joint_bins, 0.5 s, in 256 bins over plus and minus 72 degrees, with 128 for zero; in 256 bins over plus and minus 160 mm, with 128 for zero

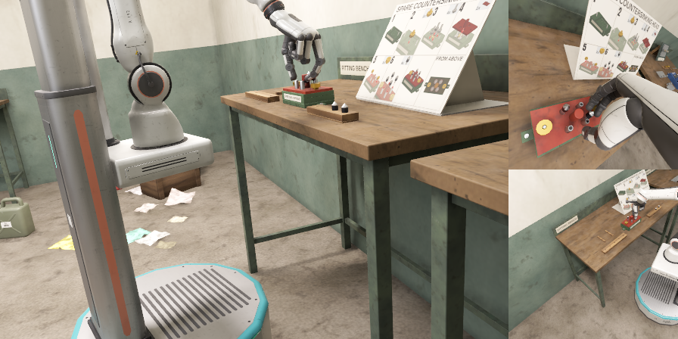R joints 15 -11 123 -46 58 50, 483 -179 955, -3 10 -100, 44 -89 -10, 35, tips 21 38 176, 36 97 178, 8 92 177, -15 59 85, -31 57 77. Torso joints 400. Base. Camera -375 -1227 1058, 50 82 -28, 83 -55 -11

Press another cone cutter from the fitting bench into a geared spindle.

128 128 128 128 128 128 60 128 130 128 128 125 128 128 124 128 128 128 132 128 127 132 128 128 128 128
